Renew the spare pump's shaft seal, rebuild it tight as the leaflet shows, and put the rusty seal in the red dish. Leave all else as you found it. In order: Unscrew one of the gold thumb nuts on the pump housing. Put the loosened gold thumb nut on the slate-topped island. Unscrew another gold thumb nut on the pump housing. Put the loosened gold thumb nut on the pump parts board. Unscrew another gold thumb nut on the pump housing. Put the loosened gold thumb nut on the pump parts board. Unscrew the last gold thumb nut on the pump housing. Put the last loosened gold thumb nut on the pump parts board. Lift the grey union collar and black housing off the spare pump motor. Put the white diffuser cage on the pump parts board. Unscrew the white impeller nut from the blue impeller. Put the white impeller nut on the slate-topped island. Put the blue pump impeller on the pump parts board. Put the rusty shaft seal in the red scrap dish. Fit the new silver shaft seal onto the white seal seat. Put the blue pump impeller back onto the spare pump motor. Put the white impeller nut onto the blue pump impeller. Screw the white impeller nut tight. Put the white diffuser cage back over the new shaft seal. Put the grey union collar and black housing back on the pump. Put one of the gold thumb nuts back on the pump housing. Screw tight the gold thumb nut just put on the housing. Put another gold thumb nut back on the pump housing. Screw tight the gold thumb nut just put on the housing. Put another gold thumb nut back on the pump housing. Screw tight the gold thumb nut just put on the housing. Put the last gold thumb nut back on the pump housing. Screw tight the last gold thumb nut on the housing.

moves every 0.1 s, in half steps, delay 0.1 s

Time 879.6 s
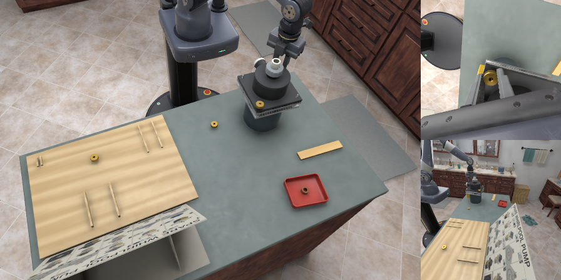C556 R565690455500600500571500430025e515581501

R500502500500618500500
R500502500500620500500
R498502500498620498500
R498502500498620498500
R498502500500622500500
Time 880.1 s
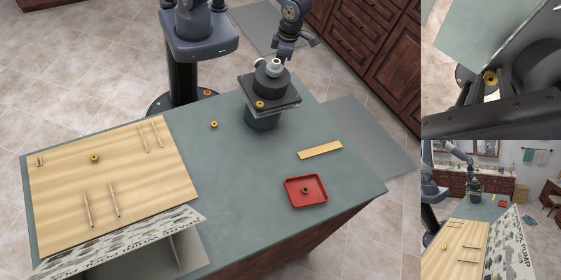C556 R565690455500600500458500409025e515581501

R498502500500620500500
R498502500500622500500
R498502500500622500500
R498502500500620500500
R498502500500620500500
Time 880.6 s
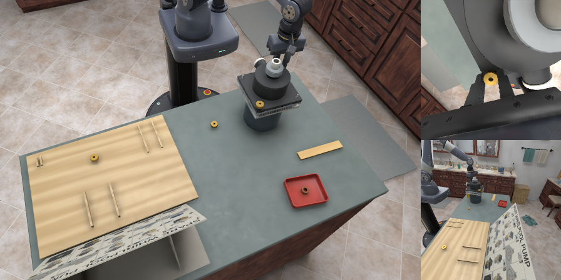C556 R565690455500600500401500488025e515581501

R498502500500620500500
R498502500500620500500
R498502500500620500500
R498502500500620500500
R498502500500620500500
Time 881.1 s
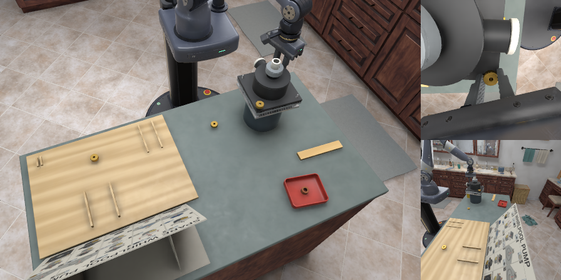C556 R565690455500600500446500584025e515581501

R498502500500622500500
R498502500500622500500
R498502500500614500500
R498502500500568500500
R498502500500526500500
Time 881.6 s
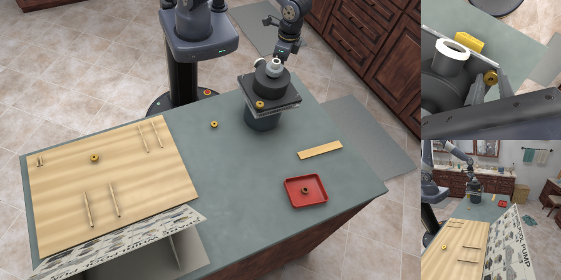C556 R565690455500600500549500587025e515581501

hold
hold
R498502500500498500510
hold
hold
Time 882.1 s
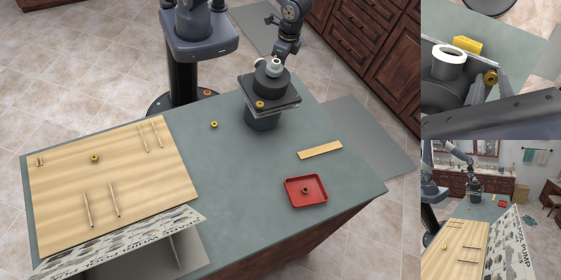C556 R565690454500600500551500586030e515581501

hold
R498498502500492500500
R498498502500450500500
R498498500500404500500
R498496500500384500500
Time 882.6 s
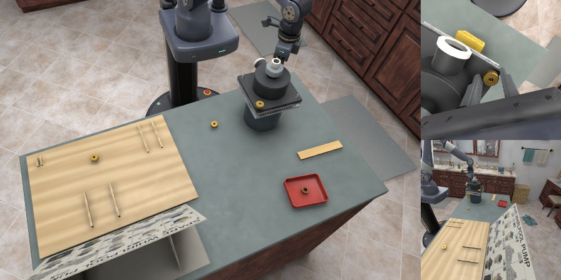C556 R565691454500600500516500599035e515581501

R498496502500382500500
R498498502500382500500
R498500500500382500500
R498498500500382500500
R498498500500380500500
